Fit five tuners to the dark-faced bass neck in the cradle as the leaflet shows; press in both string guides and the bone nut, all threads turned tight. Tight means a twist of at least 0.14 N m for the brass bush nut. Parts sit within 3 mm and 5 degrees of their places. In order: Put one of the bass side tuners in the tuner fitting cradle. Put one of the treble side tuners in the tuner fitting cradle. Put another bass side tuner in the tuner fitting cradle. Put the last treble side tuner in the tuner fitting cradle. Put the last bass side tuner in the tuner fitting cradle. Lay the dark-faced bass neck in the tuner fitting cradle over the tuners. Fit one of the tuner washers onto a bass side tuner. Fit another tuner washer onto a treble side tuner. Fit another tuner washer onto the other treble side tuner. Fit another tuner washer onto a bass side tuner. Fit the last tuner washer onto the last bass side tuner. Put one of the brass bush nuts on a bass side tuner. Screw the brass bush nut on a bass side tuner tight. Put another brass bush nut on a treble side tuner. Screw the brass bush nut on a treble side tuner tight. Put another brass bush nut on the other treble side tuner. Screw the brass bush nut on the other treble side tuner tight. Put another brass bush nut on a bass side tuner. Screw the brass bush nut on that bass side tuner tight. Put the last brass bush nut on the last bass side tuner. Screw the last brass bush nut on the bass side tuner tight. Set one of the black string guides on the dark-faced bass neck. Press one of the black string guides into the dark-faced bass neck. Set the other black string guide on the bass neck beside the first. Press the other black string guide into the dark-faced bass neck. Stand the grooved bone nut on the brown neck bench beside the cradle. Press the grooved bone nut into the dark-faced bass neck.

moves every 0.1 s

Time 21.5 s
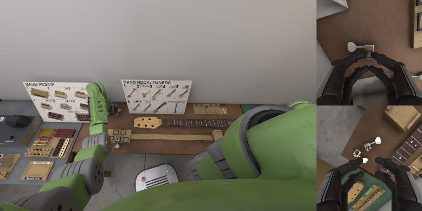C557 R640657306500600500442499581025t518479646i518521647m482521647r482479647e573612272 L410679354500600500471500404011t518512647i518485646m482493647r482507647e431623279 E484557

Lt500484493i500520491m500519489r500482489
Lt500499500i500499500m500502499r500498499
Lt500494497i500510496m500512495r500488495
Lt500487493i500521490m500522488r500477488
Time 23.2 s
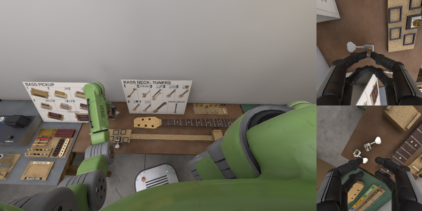C557 R640657306500600500442499581025t518479646i518521647m482521647r482479647e573612272 L414667338493600497483495402005t518509646i518488645m482495646r482505646e436628269 E484557

L513497450494489506500t500482490i500526486m500528482r500472482
L510501459495491505500
L507507470496493503500m500529482
L503514483497495501500r500472483
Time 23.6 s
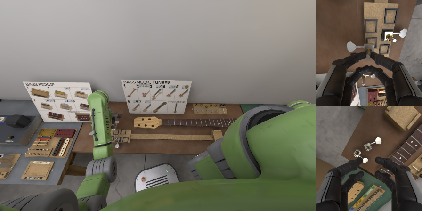C557 R640657307500600501442499581025t518479646i518521647m482521647r482479647e573612273 L419667321487599490497489401004t518508646i518488645m482495646r482505646e441628256 E484557

L501516493
L500510498
L499502499499500500500
hold
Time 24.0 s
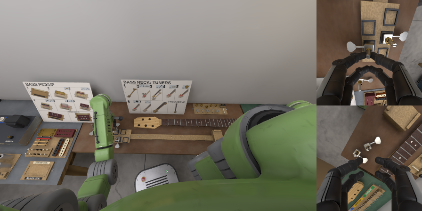C557 R640657306500600500442500581025t518479646i518521647m482521647r482479647e573612272 L419672320487598487499487401004t518508646i518488645m482495646r482505646e441630254 E484557

hold
L499501496501500499500
L499502495501501498500
L499503496
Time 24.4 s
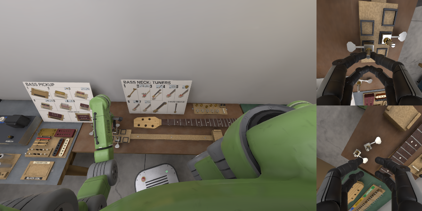C557 R640657306500600500442499581025t518479646i518521647m482521647r482479647e573612273 L419672319488598488499488401004t518508646i518488645m482495646r482505646e441631253 E484557

L499502499
Re500501500 L499502500e500496500
hold
L500501499
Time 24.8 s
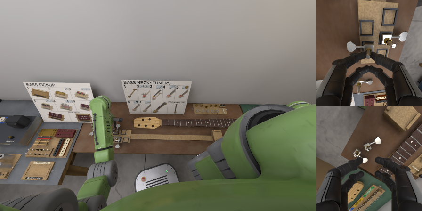C557 R640658306500600500442499581025t518479646i518521647m482521647r482479647e573613273 L419674318489599488498487401004t518508646i518488645m482495646r482505646e441631253 E484557

L501500500
L501500500501500499500
L500500499502500498500
L498501498503500496500
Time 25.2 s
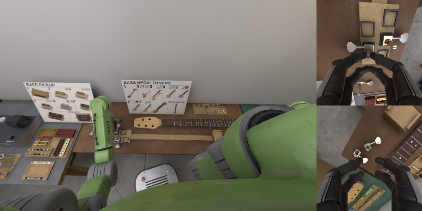C557 R640658306500600500442499581025t518479646i518521647m482521647r482479647e573613273 L419675319490599489498489401004t518508646i518488645m482495646r482505646e441632253 E484557

L497502497505500495500
L496503496506500494500
L497503495506500493500
L497502496505500494500
